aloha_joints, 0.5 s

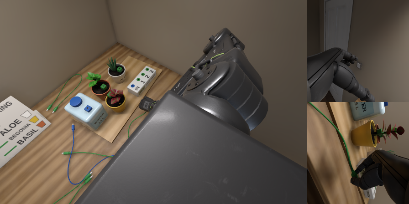R joints 29 71 -96 129 -20 -75 71, 307 -311 77, 12 -50 -86, 96 26 -2, 2, tips 12 30 104, 13 52 106, 6 37 55, -8 35 49, -18 34 45. L joints 29 124 5 139 65 -67 140, 430 339 636, 82 -17 -55, -36 -90 -25, 81, tips 13 10 103, 18 -89 104, 3 -89 105, -11 -90 102, -24 -88 86. Torso joints 917. Base. Head -54 60. Camera 91 -54 710, 29 -40 -87, -81 -59 0
[0.504, 2.167, 0.081, 2.425, 1.132, -1.162, 2.440, 1.00, 0.013, 0.010, 0.103, 0.018, -0.089, 0.104, 0.003, -0.089, 0.105, -0.011, -0.090, 0.102, -0.024, -0.088, 0.086, 0.514, 1.236, -1.682, 2.251, -0.357, -1.305, 1.239, 0.02, 0.012, 0.030, 0.104, 0.013, 0.052, 0.106, 0.006, 0.037, 0.055, -0.008, 0.035, 0.049, -0.018, 0.034, 0.045, 0.917, 0.000, 0.000, 0.000, -0.939, 1.050]

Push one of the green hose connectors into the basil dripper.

[0.503, 2.167, 0.082, 2.425, 1.132, -1.162, 2.439, 1.00, 0.013, 0.010, 0.103, 0.018, -0.089, 0.104, 0.003, -0.089, 0.105, -0.011, -0.090, 0.102, -0.024, -0.088, 0.086, 0.745, 1.588, -1.490, 2.425, 0.361, -0.768, 0.937, 0.00, 0.014, 0.038, 0.102, 0.014, 0.043, 0.104, 0.006, 0.038, 0.054, -0.008, 0.035, 0.049, -0.018, 0.034, 0.044, 0.917, 0.000, 0.000, 0.000, -0.938, 1.050]
